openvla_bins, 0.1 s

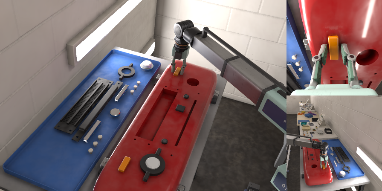R 170 -126 1614, -6 77 64, 92 28 -26, 34. Base. Camera 1006, 6 -77 -64

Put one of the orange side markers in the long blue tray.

128 128 128 128 128 128 0 128 128 128
